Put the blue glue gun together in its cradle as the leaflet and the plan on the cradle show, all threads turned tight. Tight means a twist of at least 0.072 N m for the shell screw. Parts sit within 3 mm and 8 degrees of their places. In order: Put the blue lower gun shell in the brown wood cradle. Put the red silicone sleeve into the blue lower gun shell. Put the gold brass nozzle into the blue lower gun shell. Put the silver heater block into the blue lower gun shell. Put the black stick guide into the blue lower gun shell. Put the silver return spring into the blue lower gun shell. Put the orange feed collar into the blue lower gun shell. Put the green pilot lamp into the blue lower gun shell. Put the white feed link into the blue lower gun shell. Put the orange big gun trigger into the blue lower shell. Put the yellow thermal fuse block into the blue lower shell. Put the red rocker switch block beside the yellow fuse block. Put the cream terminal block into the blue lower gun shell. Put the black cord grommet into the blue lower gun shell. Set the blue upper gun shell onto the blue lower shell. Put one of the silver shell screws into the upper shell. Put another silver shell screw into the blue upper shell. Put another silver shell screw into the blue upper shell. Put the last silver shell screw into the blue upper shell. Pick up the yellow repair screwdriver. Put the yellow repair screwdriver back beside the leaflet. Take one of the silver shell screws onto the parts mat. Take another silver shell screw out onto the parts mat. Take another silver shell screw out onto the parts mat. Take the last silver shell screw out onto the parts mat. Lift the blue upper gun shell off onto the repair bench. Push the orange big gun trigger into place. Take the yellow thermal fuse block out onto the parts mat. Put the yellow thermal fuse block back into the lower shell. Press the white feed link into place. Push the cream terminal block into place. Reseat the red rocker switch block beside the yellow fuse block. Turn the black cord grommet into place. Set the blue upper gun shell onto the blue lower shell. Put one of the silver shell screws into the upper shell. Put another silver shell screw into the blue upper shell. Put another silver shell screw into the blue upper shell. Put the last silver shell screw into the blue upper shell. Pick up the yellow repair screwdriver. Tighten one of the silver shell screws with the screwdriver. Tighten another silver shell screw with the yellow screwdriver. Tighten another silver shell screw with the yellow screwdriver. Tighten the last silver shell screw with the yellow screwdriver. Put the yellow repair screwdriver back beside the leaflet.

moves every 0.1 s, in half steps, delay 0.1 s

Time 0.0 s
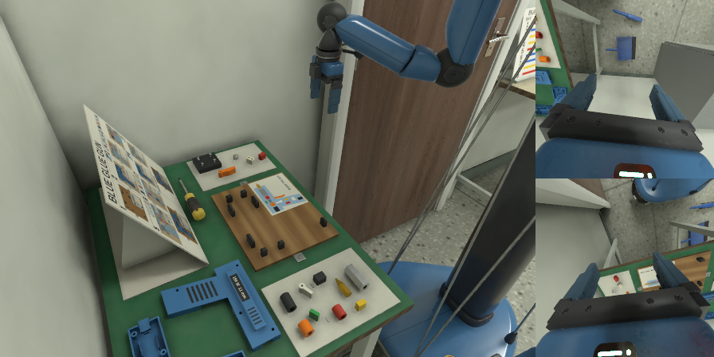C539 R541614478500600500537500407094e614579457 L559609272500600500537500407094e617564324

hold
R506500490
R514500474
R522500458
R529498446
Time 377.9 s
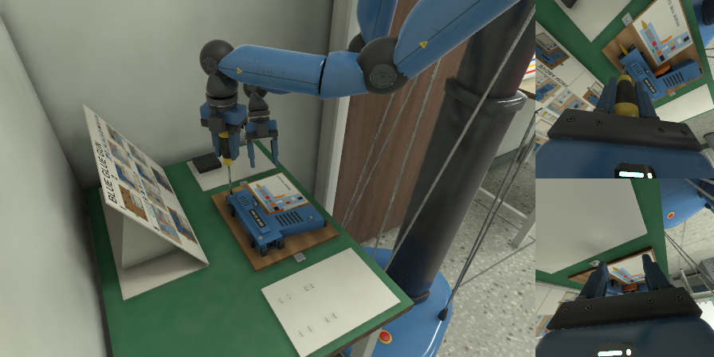C539 R497654458510587451598500520060e566576478 L476619421500600500597500475030e552555396

L500504500500432500500
L500508500500486500500
L500506500500546500500
L502506500500594500500
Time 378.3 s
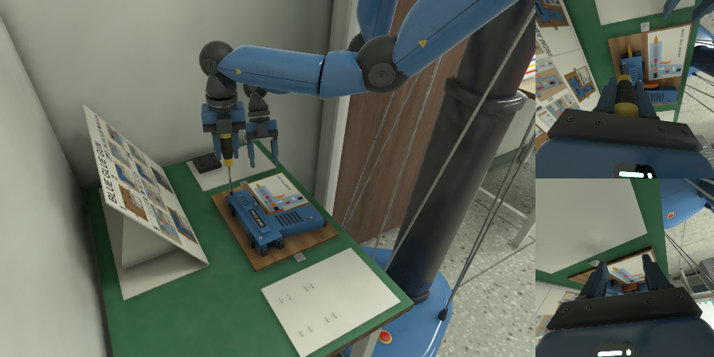C539 R497654458510587451598500520060e566576478 L476620421500600500600500508030e551555396

L500506500500614500500
L500506498500616500500
L500506498500618500500
L500504500500618500500
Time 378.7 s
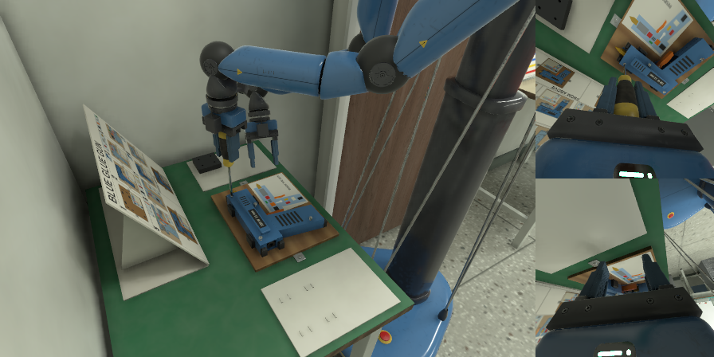C539 R497654458510587451598500520060e566576478 L476620421500600500573500431030e552555396

L500504500500616500500
L500504500500618500500
L500504500500618500500
L500504500500618500500
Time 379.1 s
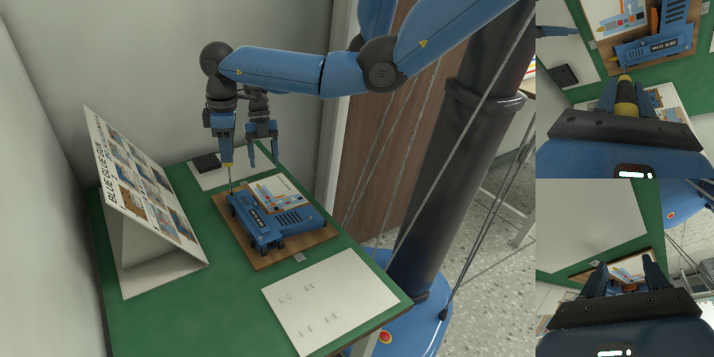C539 R497654458510587451598500520060e566576478 L476620421500600500492500400030e551555396

L500504500500618500500
L500504500500616500500
L500504500500616500500
L500504500500618500500
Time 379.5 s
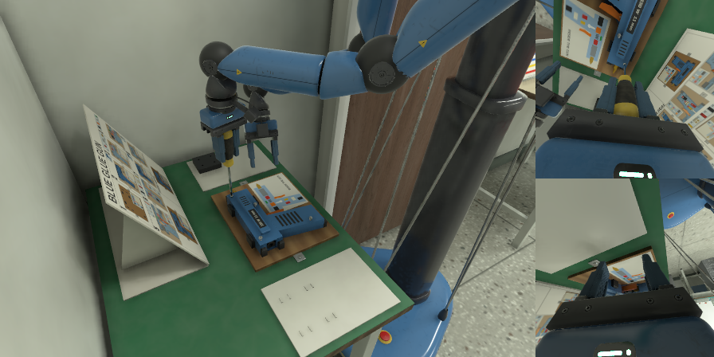C539 R497654458510587451598500520060e566576478 L476620421500600500418500443030e551555396

L500504500500618500500
L502504500500618500500
L502504500500618500500
L502504500500618500500
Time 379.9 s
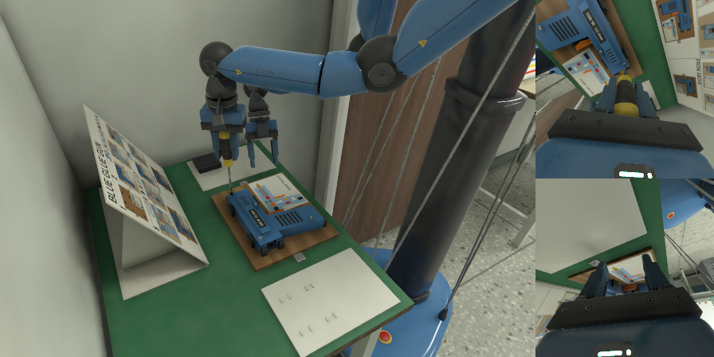C539 R497654458510587451598500520060e566576478 L476620421500600500404500528030e551555396

L502504500500618500500
L500504500500618500500
L500504500500616500500
L500504500500608500500
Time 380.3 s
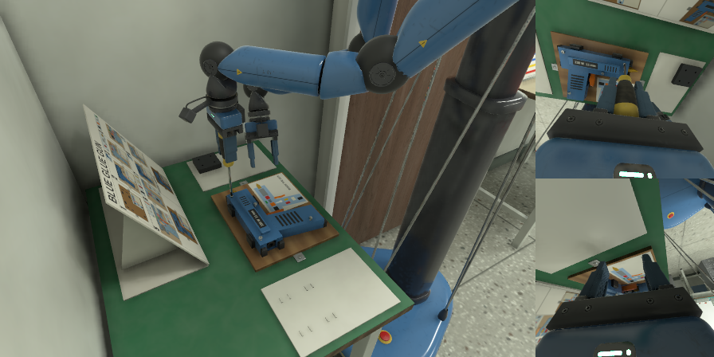C539 R497654458510587451598500520060e566576478 L476620421500600500461500592030e551555396

L502504500500568500500
L502504500500526500500
hold
hold
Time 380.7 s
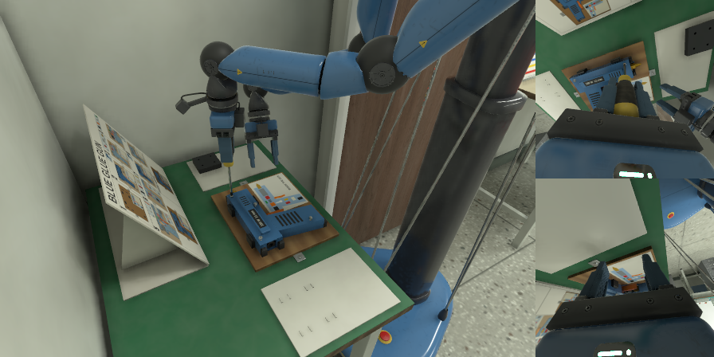C539 R497654458510587451598500520060e566576478 L476620421500600500502500600030e552555396

L500496500
L500490500500492500500
L500490500500450500500
L502494500500408500500
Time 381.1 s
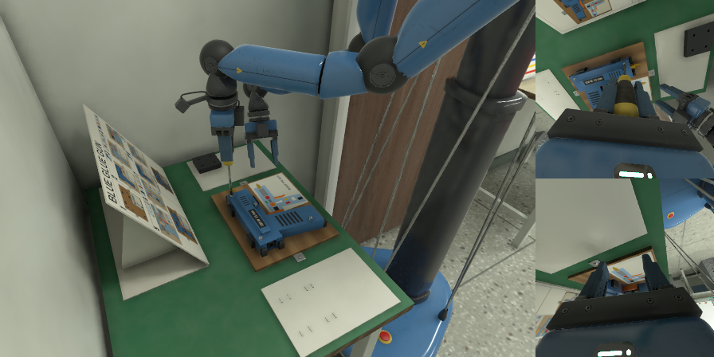C539 R497654458510587451598500520060e566576478 L476619421500600500493500600030e552555396

L500498500500390500500
L500498500500384500500
L500498500500384500500
L500500500500386500500
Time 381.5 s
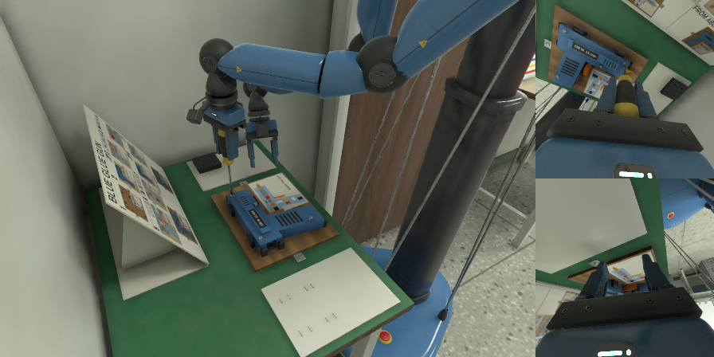C539 R497654458510587451598500520060e566576478 L476619421500600500421500561030e552555396

L500500500500386500500
L500498500500384500500
L500498500500384500500
L500498500500384500500
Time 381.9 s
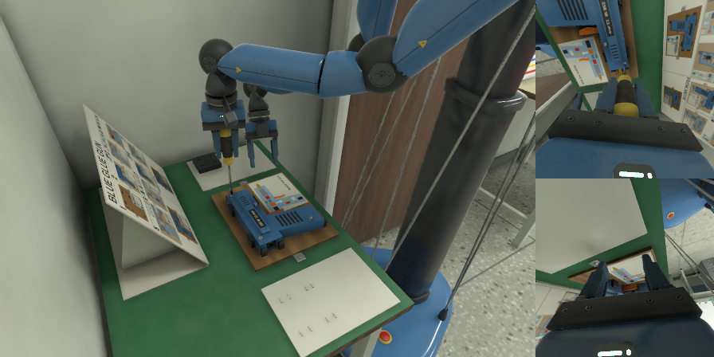C539 R497654458510587451598500520060e566576478 L476619421500600500403500477030e552555396

L500500498500386500500
L500500498500386500500
L502498500500384500500
L502498500500384500500
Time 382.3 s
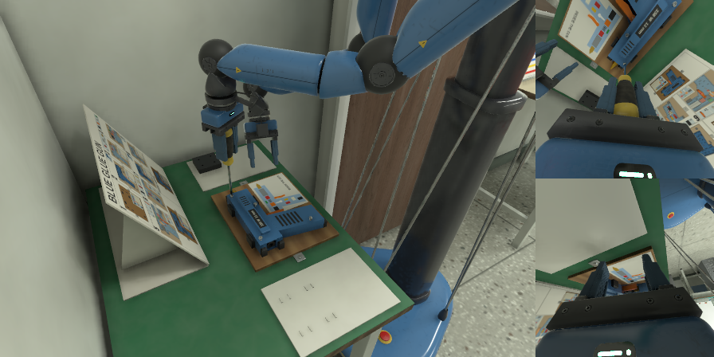C539 R497654458510587451598500520060e566576478 L476619421500600500456500410030e551555396

L500500500500384500500
L500500500500384500500
L500498500500386500500
L502498500500386500500
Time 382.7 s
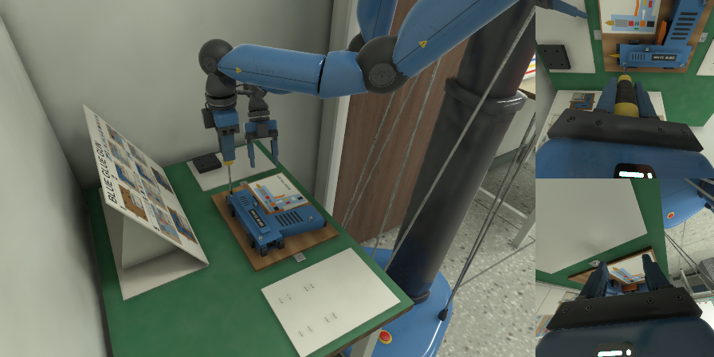C539 R497654458510587451598500520060e566576478 L476619421500600500542500409030e552555396

L502498500500384500500
L500500500500384500500
L500500500500386500500
L500500500500394502500
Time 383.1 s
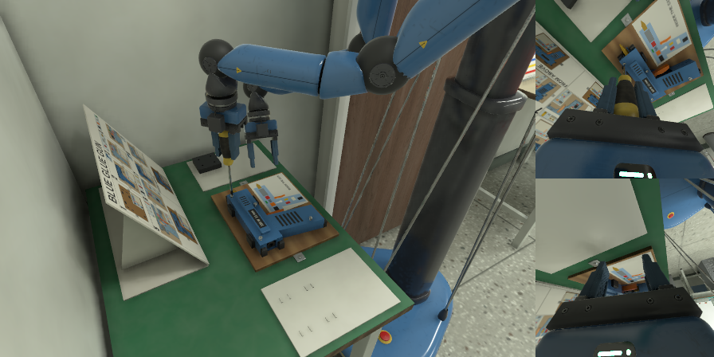C539 R497654458510587451598500520060e566576478 L476619421500600500597500475030e552555396

L500506500500434500500
L502514502500484500500
L500510500500546500500
L500508500500594500500
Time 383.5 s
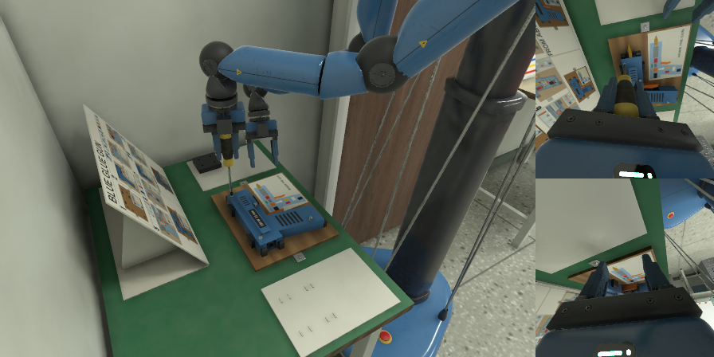C539 R497654458510587451598500520060e566576478 L476620421500600500600500509030e552555396

L500506500500612500500
L500506500500616500500
L500506500500618500500
L500506500500618500500
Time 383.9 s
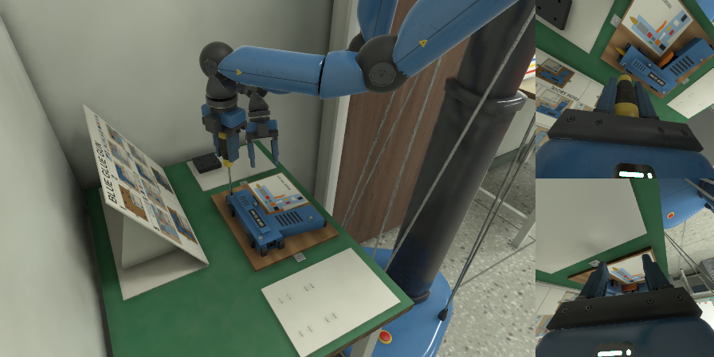C539 R497654458510587451598500520060e566576478 L476620421500600500573500431030e551555396

L500506500500616500500
L500506500500616500500
L500506500500618500500
L500506500500618500500
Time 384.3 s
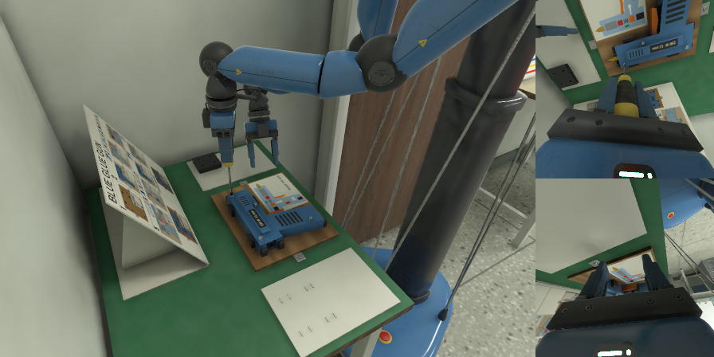C539 R497654458510587451598500520060e566576478 L476620421500600500492500400030e551555396

L500506500500618500500
L500506500500618500500
L500506500502616500500
L500506500502616500500
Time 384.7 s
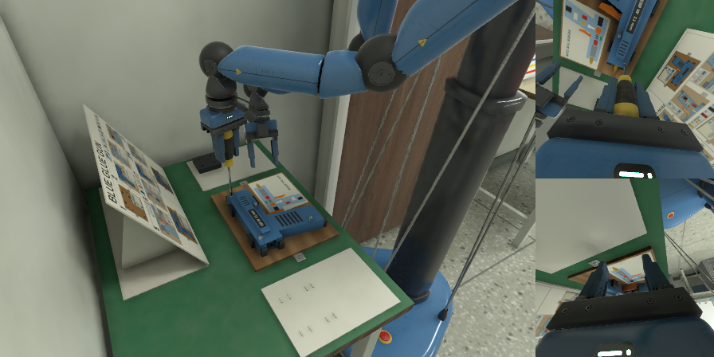C539 R497654458510587451598500520060e566576478 L476620421500600499418500443030e551555397

L502506500500618500500
L502506500500618500500
L502506500500618500500
L500506500500618500500
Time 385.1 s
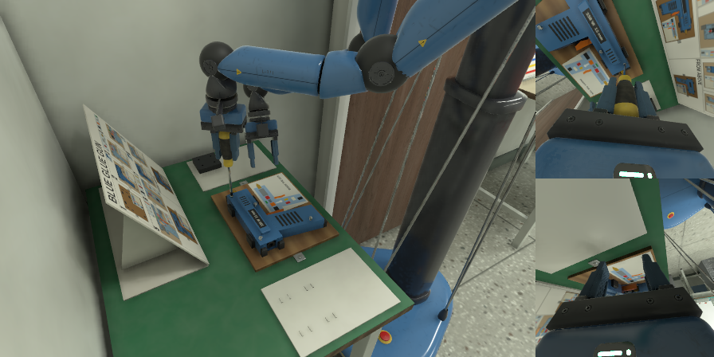C539 R497654458510587451598500520060e566576478 L476620421500600499404500528030e551555396

L500506500502616500500
L500506498502616500500
L502506500500618500500
L502506500500610500500
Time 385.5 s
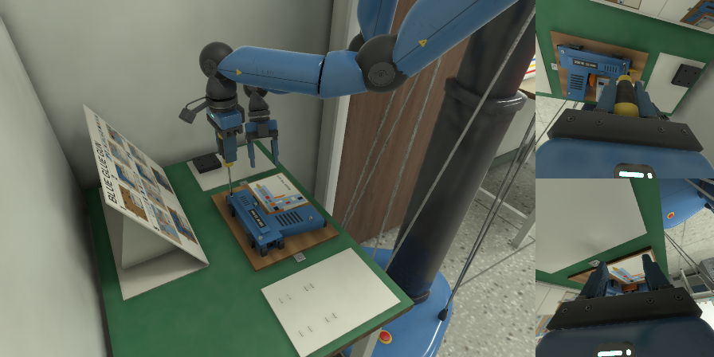C539 R497654458510587451598500520060e566576478 L476620421500600500461500592030e551555396

L502506500500568500500
L500504500500524500500
hold
hold
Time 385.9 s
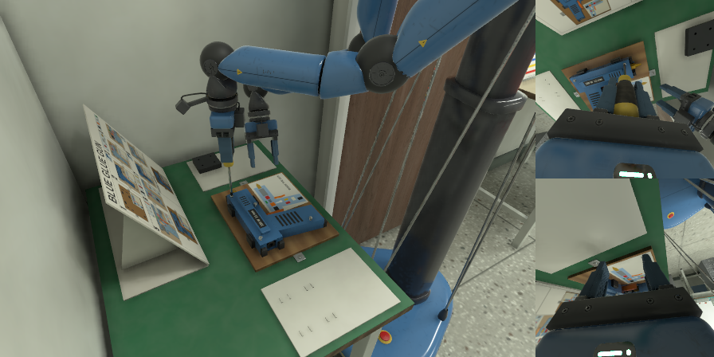C539 R497654458510587451598500520060e566576478 L476620421500600499501501600030e551555396

L502498498
L502492498502494500500
L500490500500452500500
L500494500500408500500
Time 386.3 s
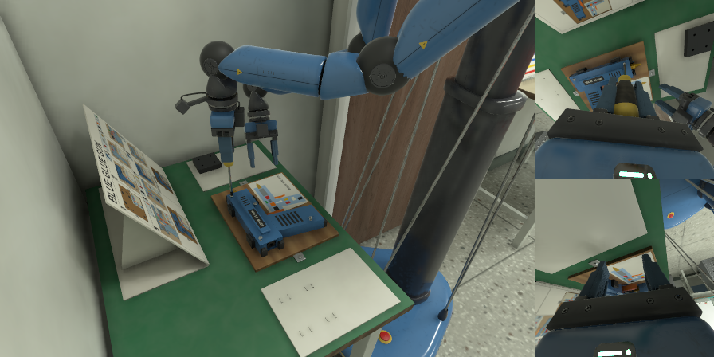C539 R497654458510587451598500520060e566576478 L476620421500600500494500600030e552555396

L500498500500388500500
L500498500500384500500
L500498500500384500500
L500500500500386500500
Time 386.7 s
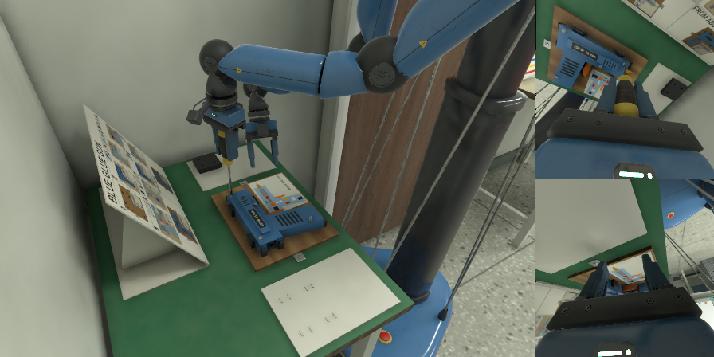C539 R497654458510587451598500520060e566576478 L476619421500600500421500561030e552555396

L500500500500386500500
L500498500500384500500
L500498500500384500500
L500498500500384500500
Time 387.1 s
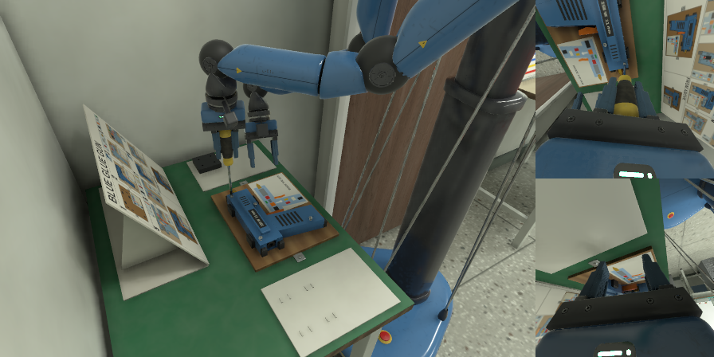C539 R497654458510587451598500520060e566576478 L476619421500600500403500477030e552555396

L502500500500386500500
L502500500500384500500
L500498500500384500500
L500498500500386500500
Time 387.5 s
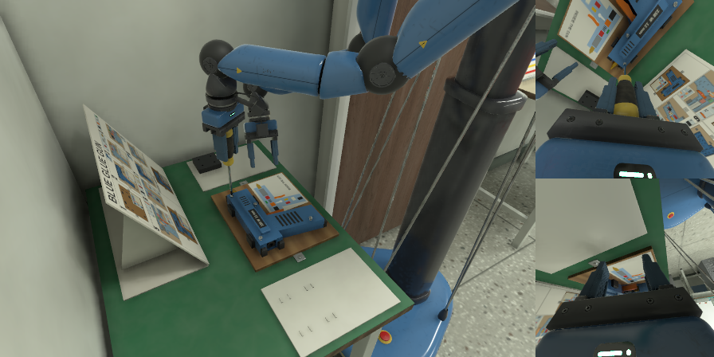C539 R497654458510587451598500520060e566576478 L476619421500600500456500410030e552555396

L500500500500386500500
L502500500500384500500
L502498500500384500500
L500498500500384500500
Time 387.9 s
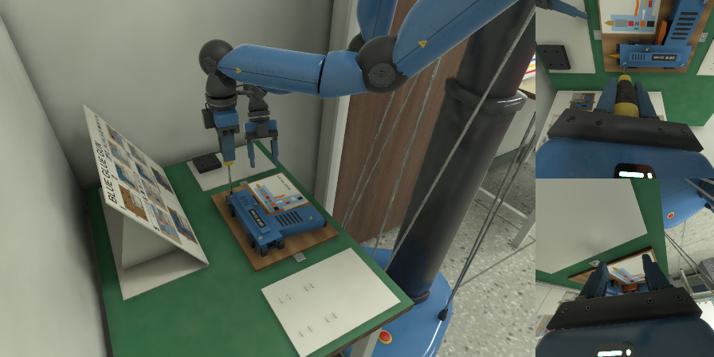C539 R497654458510587451598500520060e566576478 L476619421500600500542500409030e552555396

L500498500500384502500
L500500500500386502500
L502500500500384500500
L500500500500392500500
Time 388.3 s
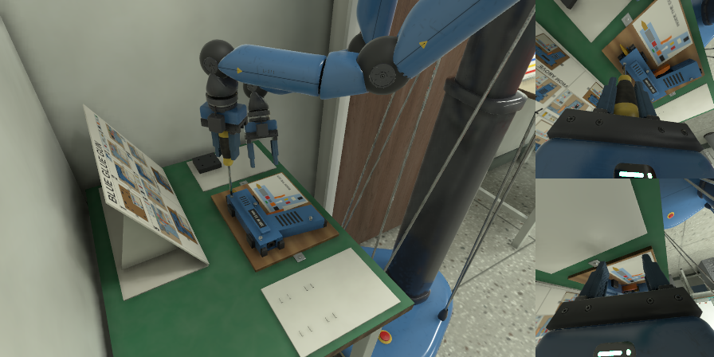C539 R497654458510587451598500520060e566576478 L476619421500600500597500475030e552555396

L500506500500434500500
L500512500500486500500
L500508500500546500500
L502508500500594500500
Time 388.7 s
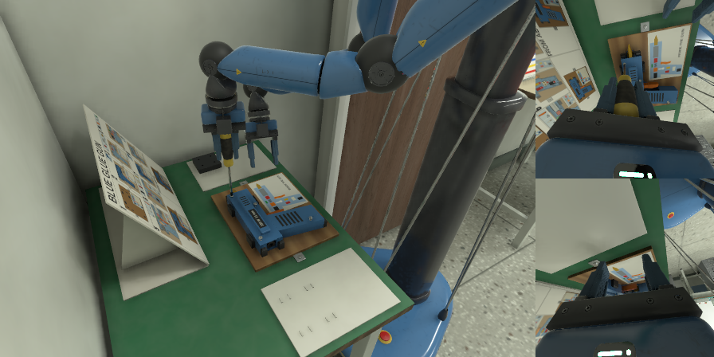C539 R497654458510587451598500520060e566576478 L476620421500600500600500508030e551555396

L500506498500612500500
L500506498500616500500
L500506498500618500500
L500506500500618500500
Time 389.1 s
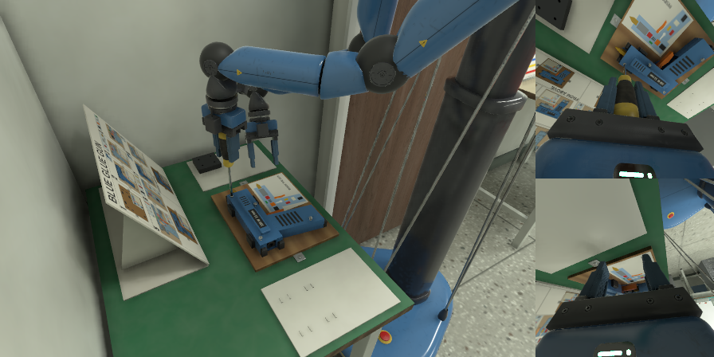C539 R497654458510587451598500520060e566576478 L476620421500600500573500431030e551555396

L500506500500616500500
L500506500500618500500
L500506500500618500500
L500506500500618500500
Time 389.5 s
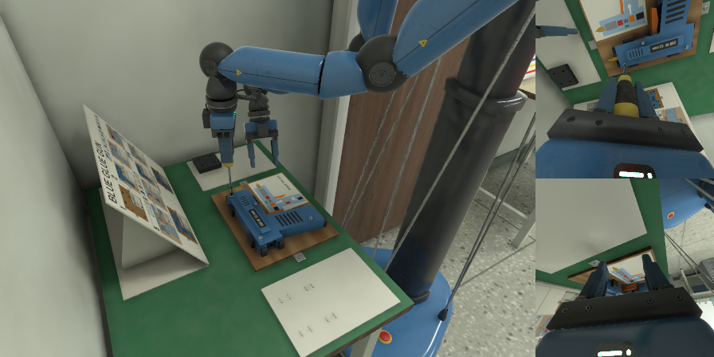C539 R497654458510587451598500520060e566576478 L476620421500600500492500400030e551555396

L500506500500616500500
L500506500500616500500
L500506500500618500500
L500506500500618500500
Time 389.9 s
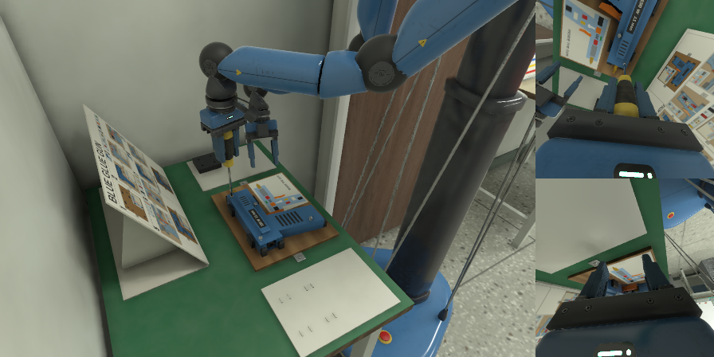C539 R497654458510587451598500520060e566576478 L476621421500600500418500443030e551555396

L500506500500616500500
L502506500500618500500
L502506500500618500500
L502506500500618500500
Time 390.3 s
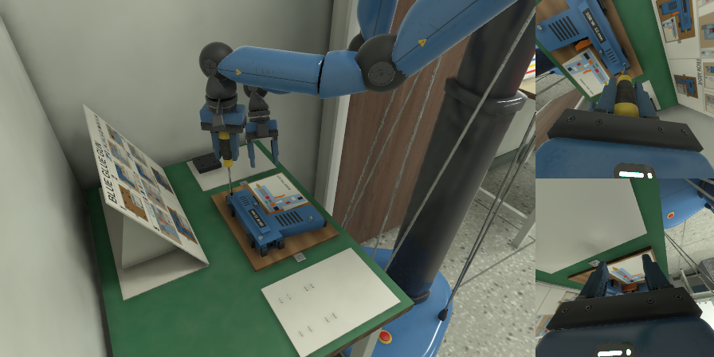C539 R497654458510587451598500520060e566576478 L476621421500600499404500528030e551555396

L502506498502616500500
L500506498502618500500
L500506500500618500500
L502504500500610500500
